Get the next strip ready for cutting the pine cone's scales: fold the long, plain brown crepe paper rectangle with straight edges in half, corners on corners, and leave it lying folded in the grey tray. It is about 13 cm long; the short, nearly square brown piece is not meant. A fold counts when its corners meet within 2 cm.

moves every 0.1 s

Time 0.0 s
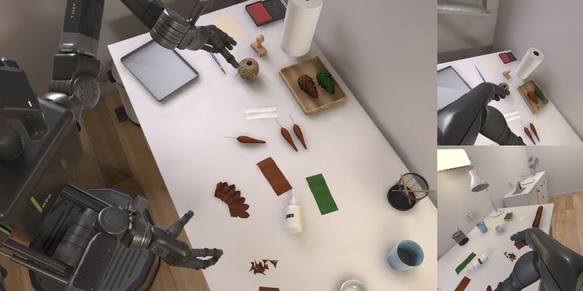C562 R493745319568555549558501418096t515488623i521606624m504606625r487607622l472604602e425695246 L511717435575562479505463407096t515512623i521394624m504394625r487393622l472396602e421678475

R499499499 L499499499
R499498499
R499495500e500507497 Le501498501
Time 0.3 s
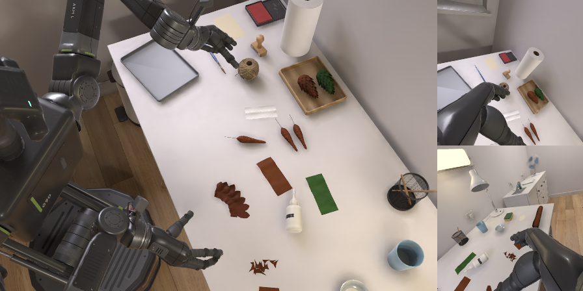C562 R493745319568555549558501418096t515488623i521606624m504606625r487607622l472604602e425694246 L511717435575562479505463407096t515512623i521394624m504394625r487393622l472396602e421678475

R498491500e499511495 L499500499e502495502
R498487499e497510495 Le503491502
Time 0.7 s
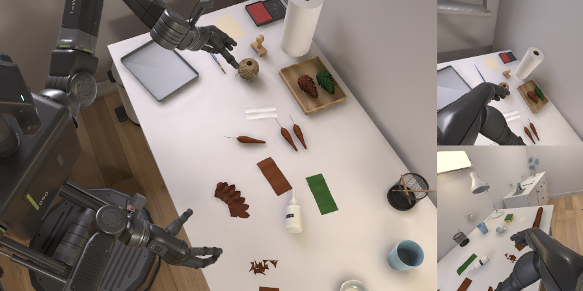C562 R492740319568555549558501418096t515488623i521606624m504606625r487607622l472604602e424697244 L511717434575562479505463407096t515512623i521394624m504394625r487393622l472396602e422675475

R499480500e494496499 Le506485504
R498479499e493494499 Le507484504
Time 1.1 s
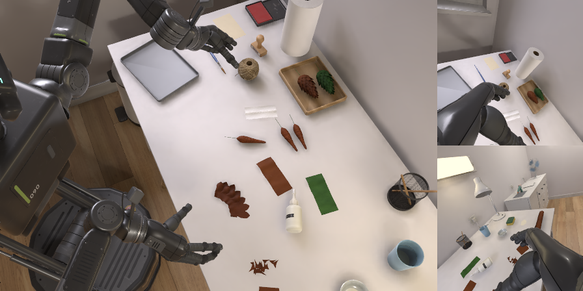C562 R492732319568555549558501418096t515488623i521606624m504606625r487607622l472604602e422695244 L511717435575562479505463407096t515512623i521394624m504394625r487393622l472396602e425669477

R499477499e493489501 Le508485503
R499477499e493489501 Le508486503
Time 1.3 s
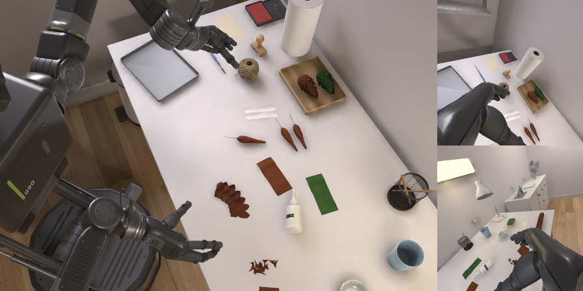C562 R492727319568555549558501418096t515488623i521606624m504606625r487607622l472604602e420693244 L511718435575562479505463407096t515512623i521394624m504394625r487393622l472396602e426666477

R500478499e494489501 L499499499e508487503
R500478499e495490501 Le507487503
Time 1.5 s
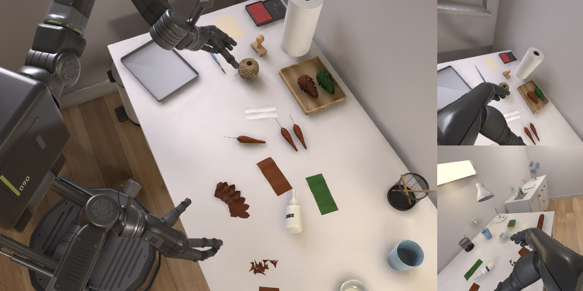C562 R492723319568555549558501418096t515488623i521606624m504606625r487607622l472604602e419691244 L511718435575562479505463407096t515512623i521394624m504394625r487393622l472396602e428664478

R500480499e495491501 Le507489502
R499483499e496494501 L499498499e506490502
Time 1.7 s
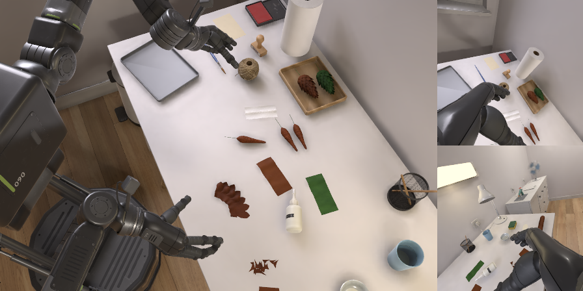C562 R492719319568555549558501418096t515488623i521606624m504606625r487607622l472604602e418689244 L511718435575562479505463407096t515512623i521394624m504394625r487393622l472396602e429661478

R499486499e497497501 Le504492502
R500488499e498500501 Le503494501
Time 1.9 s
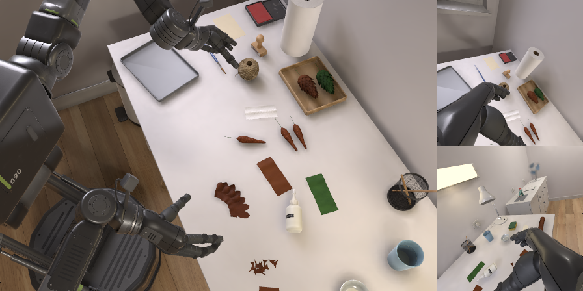C562 R492716319568555549558501418096t515488623i521606624m504606625r487607622l472604602e417688244 L511717435575562479505463407096t515512623i521394624m504394625r487393622l472396602e430659478

R500492499e499503501 Le502496501
Re499506501
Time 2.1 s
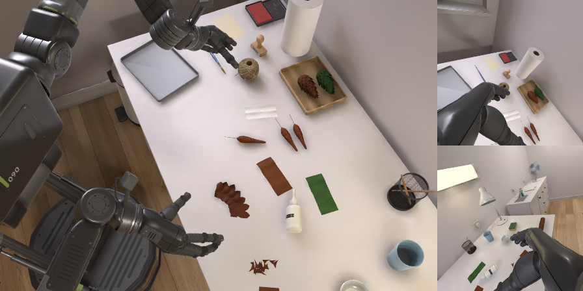C562 R493715319568555549558501418096t515488623i521606624m504606625r487607622l472604602e417688244 L511718435575562479505463407096t515512623i521394624m504394625r487393622l472396602e431659478

hold
hold
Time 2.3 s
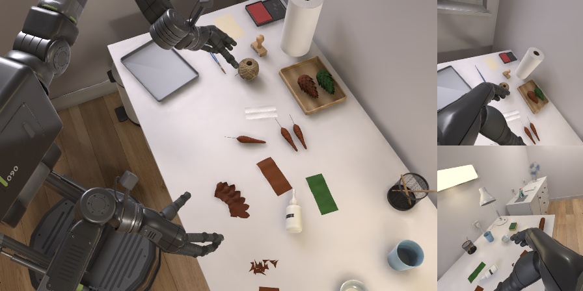C562 R493715319568555549558501418096t515488623i521606624m504606625r487607622l472604602e416690244 L511717435575562479505463407096t515512623i521394624m504394625r487393622l472396602e431658478

hold
hold
hold
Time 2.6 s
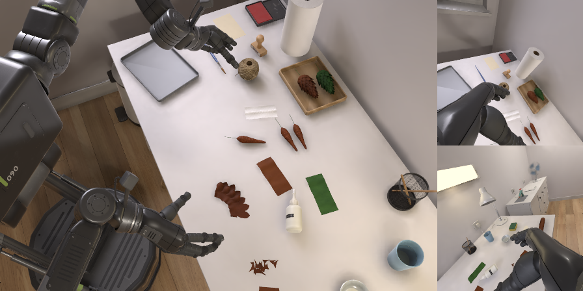C562 R493715319568555549558501418096t515488623i521606624m504606625r487607622l472604602e416690244 L511717435575562479505463407096t515512623i521394624m504394625r487393622l472396602e431658479

Li499500500m500507500r500502500
Li497500500m500533494r500520501l501508504
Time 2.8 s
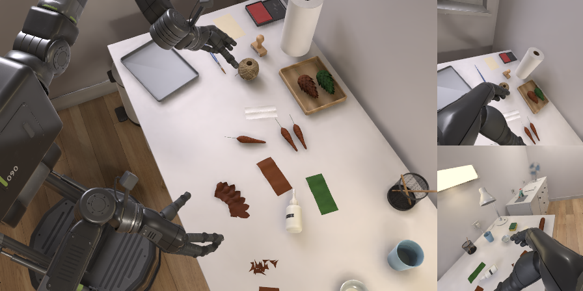C562 R493715319568555549558501418096t515488623i521606624m504606625r487607622l472604602e416690244 L511717435575562479505463407096t515512623i521394624m504398625r487395622l472396602e431658479

Li495500500m501555473r501552487l503537506
Li495500500m502551457r502562458l507561486
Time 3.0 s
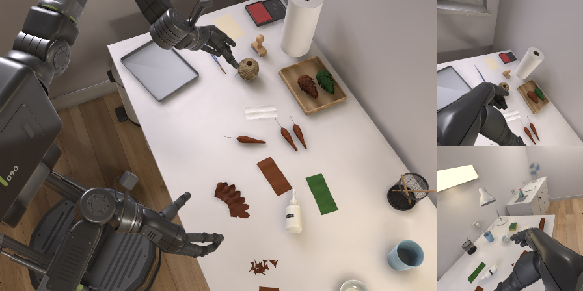C562 R493715319568555549558501418096t515488623i521606624m504606625r487607622l472604602e416690244 L511717435575562479505463407086t515512623i518395624m504428618r488418621l473408608e431658478

Lm502528461r502542447l506554460
Lm501509478r502515460l505527456
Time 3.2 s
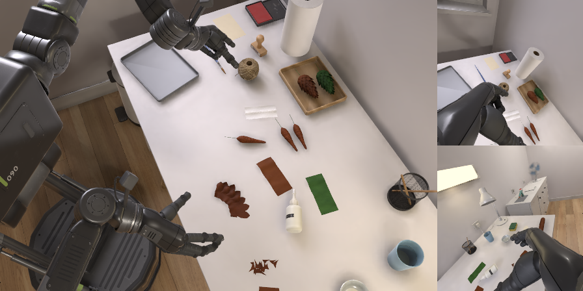C562 R493715319568555549558501418096t515488623i521606624m504606625r487607622l472604602e416690244 L511717435575562479505463407072t515512623i515395624m506456582r489460576l479461579e431658478

Lm500503491r501502486l501504474
Lm500500494r500500498l500500491
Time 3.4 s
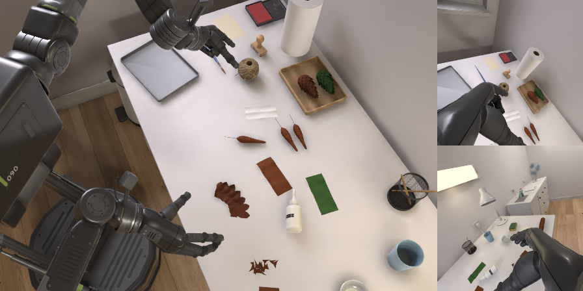C562 R493715319568555549558501418096t515488623i521606624m504606625r487607622l472604602e416690244 L511717435575562479505463407071t515512623i515395624m506457577r490461569l479461564e431658478

Lt500498501i500508502r500500497l500499494
L499500499497498499500t500493502i500513502r500499497
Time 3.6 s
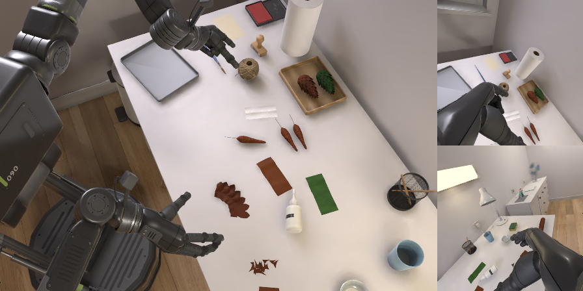C562 R493715319568555549558501418096t515488623i521606624m504606625r487607622l472604602e416690244 L511717435575562479505463407069t515511623i515399625m506456574r490460567l479461561e431658478

L500503499493495499500t500488501i500516501
L500506499488491498500t500487501i500512500
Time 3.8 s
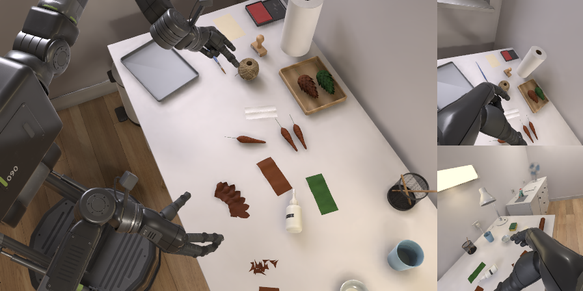C562 R493715319568555549558501418096t515488623i521606624m504606625r487607622l472604602e416689244 L511718435577560478508457410056t515504625i515410626m506456574r490460566l479461559e431660479

L501507499486489498500t500490500i500510500
L500508499484487498500i500512500
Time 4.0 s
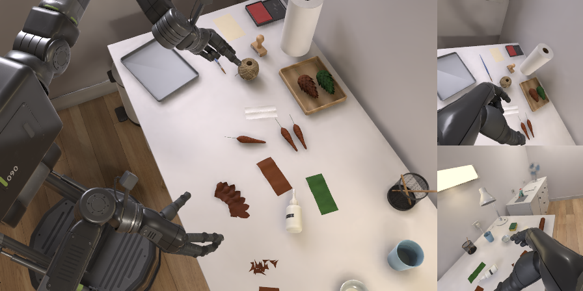C562 R493715319568555549558501418096t515488623i521606624m504606625r487607622l472604602e416690244 L512720435579557479514448416045t515496626i515416626m506456574r490460566l479461559e431663480

L500508498484487498500t500497498i500512500
L500508498484487498500t500492500i500510500
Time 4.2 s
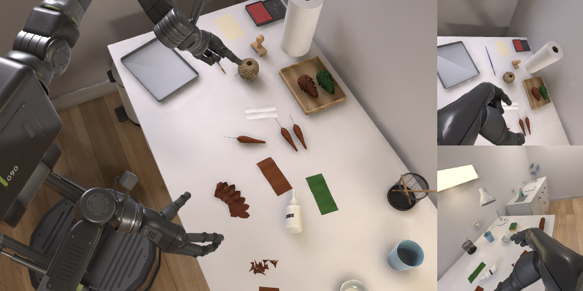C562 R493715319568555549558501418096t515488623i521606624m504606625r487607622l472604602e416689244 L512721434581554479519441422042t515496625i515422626m506456574r490460566l479461559e431667481

L501507498484487498500t500489500
L501508497484487499500t500489500
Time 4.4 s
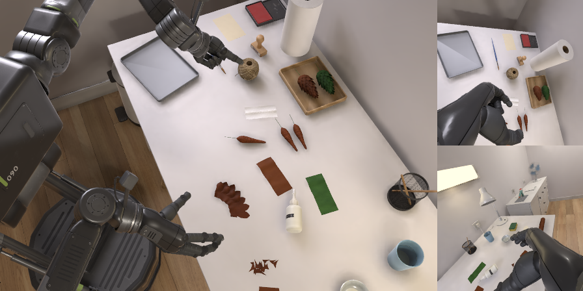C562 R493715319568555549558501418096t515488623i521606624m504606625r487607622l472604602e416689244 L513723434585550482526431433031t515488625i515427626m506456574r490460566l479461559e431670482

L501508497484487499500t500490500
L501508496485487499500t500499499i500504499
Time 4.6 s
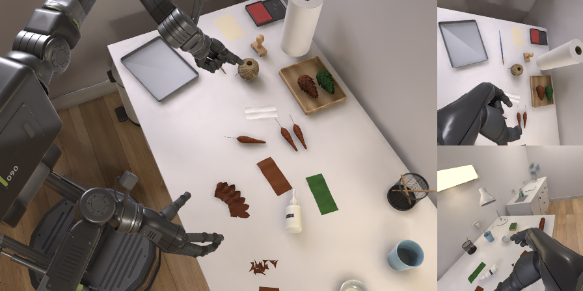C562 R493715319568555549558501418096t515488623i521606624m504606625r487607622l472604602e416690244 L513725434586548484531424443025t515482625i515427626m506456574r490460566l479461559e431673483

L501507496485486499500t501487498i502517496m500500498r500500498l500500498
L500508495485486500500t500497500i499500500m500501500r500500499l500501500
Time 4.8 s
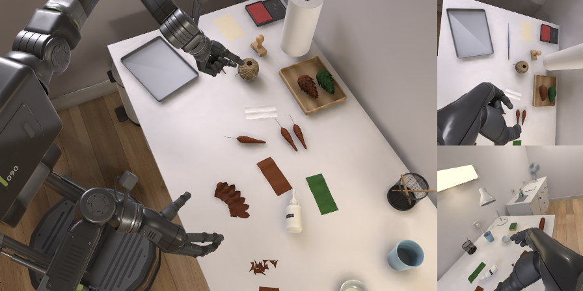C562 R493715319568555549558501418096t515488623i521606624m504606625r487607622l472604602e416689244 L513726433588546488536419454016t516478624i516437624m506456573r490460565l478461558e432677483

L500508495485486500500t500491499i500505499m500501500
L501508494485486500500t499503501i498491502m500500501r500500501
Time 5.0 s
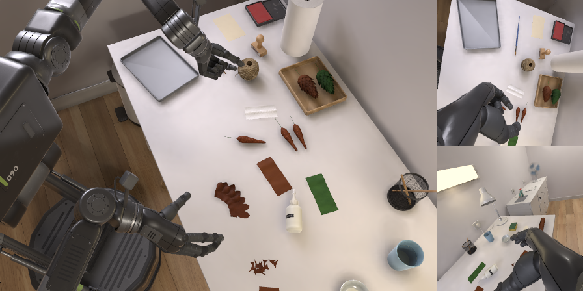C562 R493715319568555549558501418096t515488623i521606624m504606625r487607622l472604602e416689244 L513728433589545491540415466015t515475624i516434624m506457574r490460565l478461559e432679484

L501508494485486501500
L501508493485486501500
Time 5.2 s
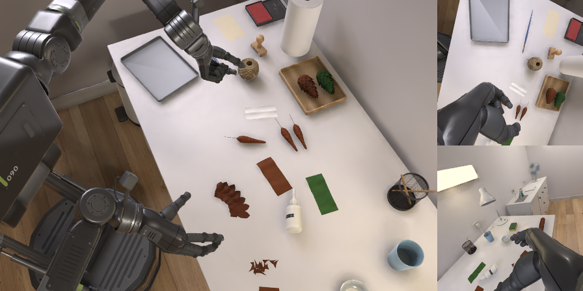C562 R493715319568555549558501418096t515488623i521606624m504606625r487607622l472604602e416689244 L514730432589545494542413476019t515477624i515430625m506457574r490460566l478462559e433683484

L501508492486486501500i500497500
L501508491486485501500i500499500
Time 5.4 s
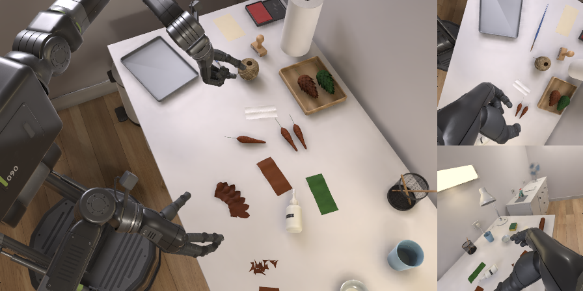C562 R493715319568555549558501418096t515488623i521606624m504606625r487607622l472604602e416689244 L514732431589545500545411492022t515479625i515428626m506456574r490460566l478462559e434687483

L502508491486485501500
L502507491486485501500
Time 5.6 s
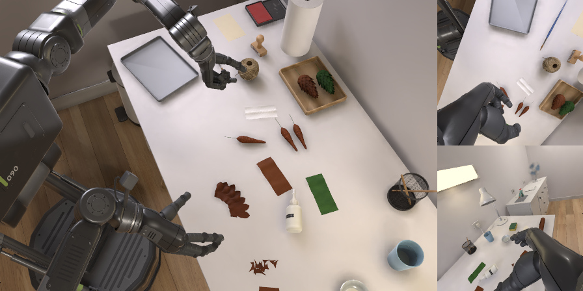C562 R493715319568555549558501418096t515488623i521606624m504606625r487607622l472604602e416689244 L515734429589546504546411505022t515479625i515428626m506456574r490460566l478462559e435693483

L502507490486485502500
L503507489486485502500
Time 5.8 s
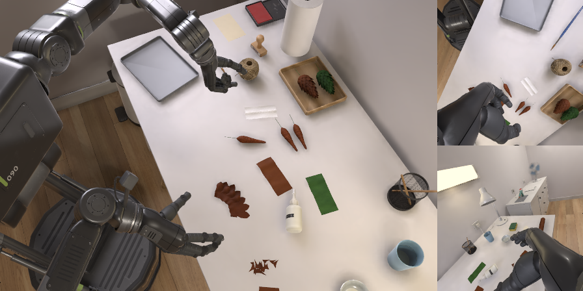C562 R493715319568555549558501418096t515488623i521606624m504606625r487607622l472604602e416689244 L515735428587548509546413519022t515479625i515428626m506456574r490460566l478462559e436698482

L503507488487485502500
L504506487487484503500
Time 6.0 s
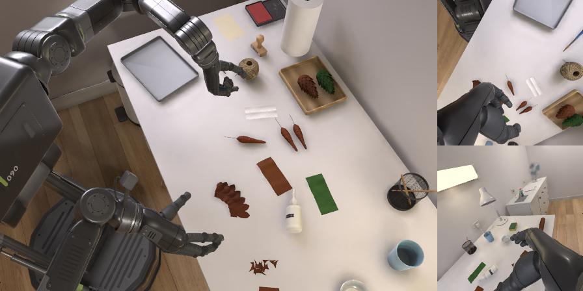C562 R493715319568555549558501418096t515488623i521606624m504606625r487607622l472604602e416689244 L516737426586550514544416531022t515479625i515428626m506456574r490460566l478462559e437703480

L504506487488484503500
L505506486487484503500
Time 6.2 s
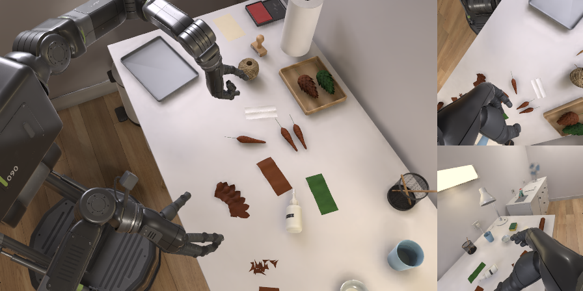C562 R493715319568555549558501418096t515488623i521606624m504606625r487607622l472604602e416689244 L517739423583553519542420542022t515479625i515428626m506456574r490460566l478462559e440709477

L505506485488484503500
L506505485488483503500
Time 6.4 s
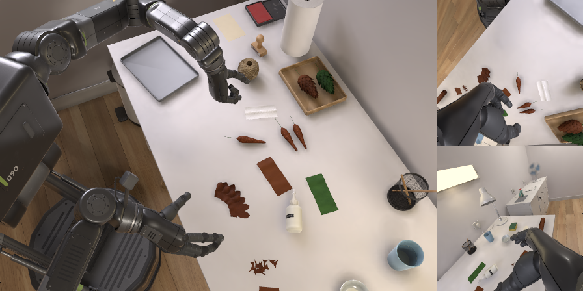C562 R493715319568555549558501418096t515488623i521606624m504606625r487607622l472604602e416689244 L518740421579557523539425554022t515479625i515428626m506456574r490460566l478462559e442713475

L507505484489483503500
L509506484489483502500
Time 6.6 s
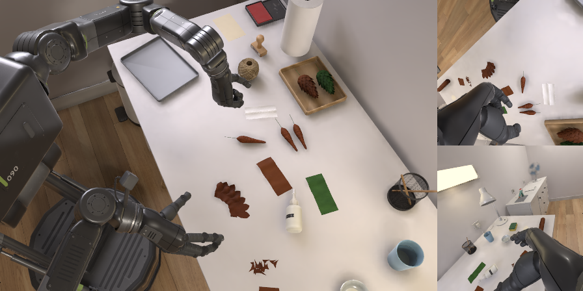C562 R493715319568555549558501418096t515488623i521606624m504606625r487607622l472604602e416689244 L519741418575560527533430563022t515479625i515428626m506456574r490460566l478462559e444717471

L510505483489483502500
L511506483489483502500
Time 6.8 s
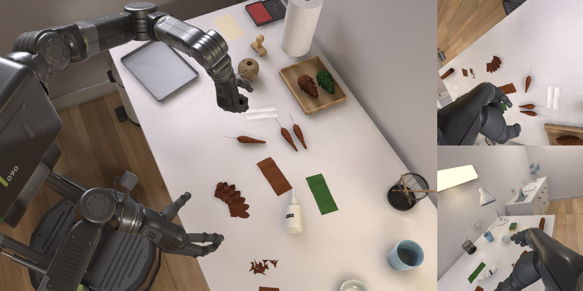C562 R493715319568555549558501418096t515488623i521606624m504606625r487607622l472604602e416689244 L522743415570564531526436572022t515479625i515428626m506456574r490460566l478462559e446721467

L511506483489483502500
L512507482489483502500
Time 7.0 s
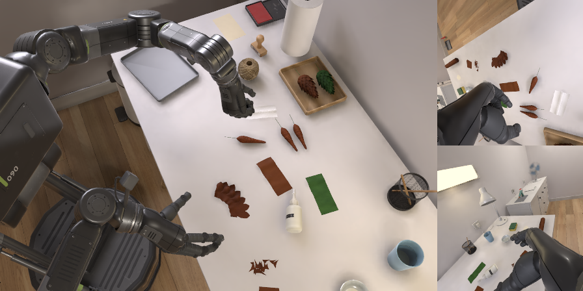C562 R493715319568555549558501418096t515488623i521606624m504606625r487607622l472604602e416689244 L524745412566567534519442579022t515479625i515428626m506456574r490460566l478462559e449724463

L513508481488484502500
L515510481488484502500
